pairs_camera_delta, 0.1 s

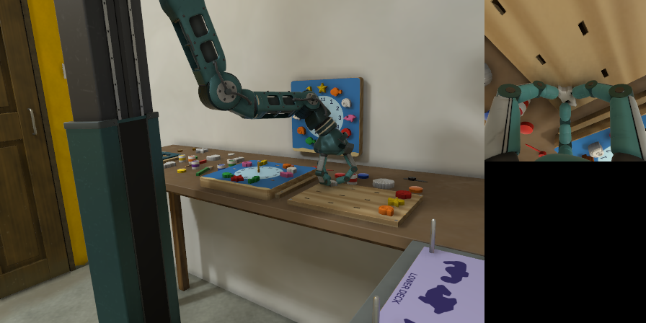R 261 65 1026, 6 97 22, -97 0 25, 24, tips 0 -21 136, 18 11 137, -17 10 136. Base. Camera 325, -6 -97 -22

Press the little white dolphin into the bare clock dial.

position x=+0 y=-1 z=+0 grip=-15 thumb thumb_x=+0 thumb_y=+6 thumb_z=-5 index index_x=-10 index_y=-6 index_z=-8 middle middle_x=+8 middle_y=-5 middle_z=-6 | base forward=+0 left=+0 turn_left=+0.0
